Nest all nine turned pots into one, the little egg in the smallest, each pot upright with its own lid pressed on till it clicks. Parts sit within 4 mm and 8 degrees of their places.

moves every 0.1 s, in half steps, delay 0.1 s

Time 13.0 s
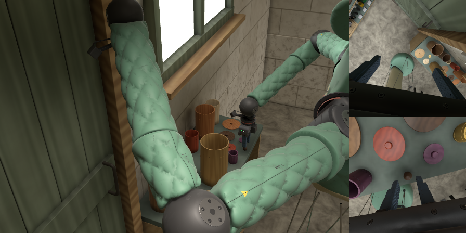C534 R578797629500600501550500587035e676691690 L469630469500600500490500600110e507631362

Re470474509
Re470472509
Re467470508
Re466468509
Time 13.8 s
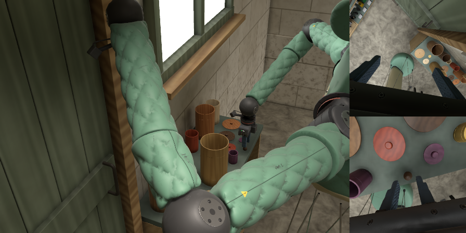C534 R578797629500600501550500587035e666678693 L469630469500600500490500600110e507632362

hold
hold
R504498500
hold
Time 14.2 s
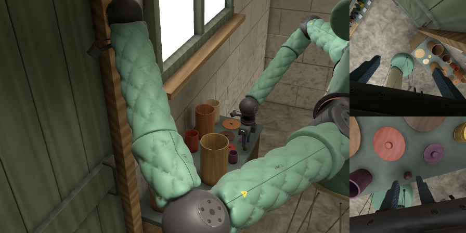C534 R578797629500600501550499587035e662674694 L469630469500600500490500600110e507631362

hold
hold
R500516500e481506500
R498534501e474512499
R501536502e476514498
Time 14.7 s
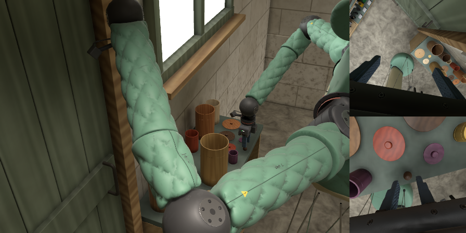C534 R578798629500600501550500587035e661674694 L469630469500600500490500600110e507631362

R503528501
R503514501
hold
hold
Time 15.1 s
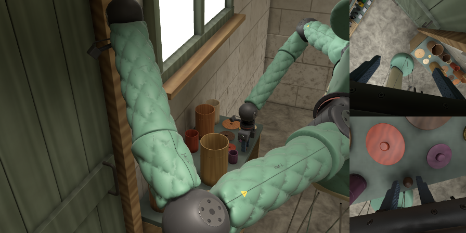C534 R578804629500600500550500587035e659677693 L469630469500600500490500600110e507631362

R502498499
hold
hold
R503498501500500500480
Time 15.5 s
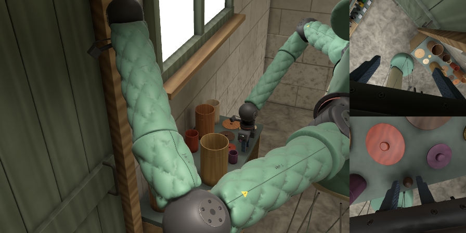C534 R578804629500600501550500587035e659677693 L469630469500600500490500600110e507631362

hold
hold
hold
hold
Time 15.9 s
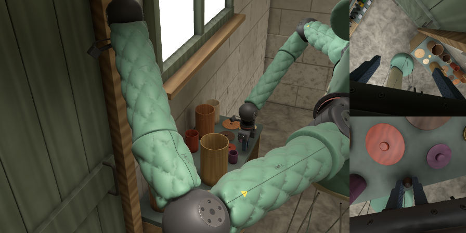C534 R578804629500600501550499587020e659677693 L469630469500600500490500600110e507631362

hold
R501490502500500500495
R500478504
R502464520
R504458542
